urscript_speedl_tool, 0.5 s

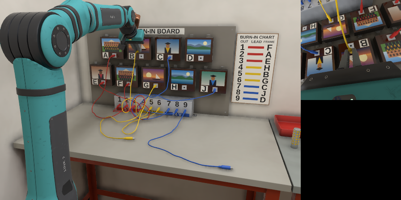R -63 143 1264, 22 68 70, -96 0 30, 11. Camera 1277, 0 30 95, 100 1 0

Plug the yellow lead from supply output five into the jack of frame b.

speedl(in_tool([0.014, 0.000, 0.019, 0.00, 0.00, 0.00]), a=5)
rq_move(255)
